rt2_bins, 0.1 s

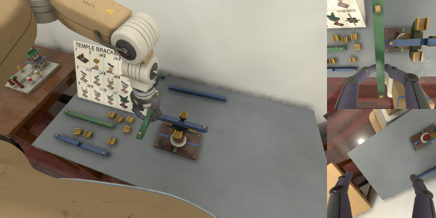R 353 -294 422, -1 0 -100, 49 87 -1, 126, tips 0 -74 146, 0 74 147. L 335 193 226, 3 2 -100, 8 -100 -2, 11, tips 0 12 145, 0 -16 146. Base. Head 23 54. Camera 84 28 700, 53 23 -82, 39 -92 0

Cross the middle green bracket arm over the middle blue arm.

0 128 127 128 128 128 128 0 128 128 128 128 128 128 133 110 129 128 128 128 255 128 128 128 128 128 128 128 128 128 128 128
